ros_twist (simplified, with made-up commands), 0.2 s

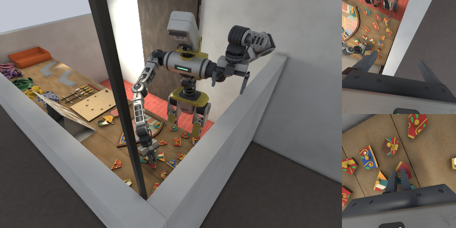R 579 56 56, 14 36 -92, 94 -34 0, 11. L 377 339 539, 0 0 -100, 0 100 0, 110. Base. Camera 1062 454 960, -65 -37 -66, -49 87 -1

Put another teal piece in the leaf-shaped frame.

right_twist: {linear: {x: -0.110, y: -0.104, z: 0.104}, angular: {x: -0.01, y: -0.02, z: 0.41}}
right_gripper: {position: 0.000}
left_twist: {linear: {x: 0.000, y: 0.000, z: 0.000}, angular: {x: 0.00, y: 0.00, z: 0.00}}
left_gripper: {position: 0.110}
cmd_vel: {linear: {x: 0.000, y: 0.000}, angular: {z: 0.00}}
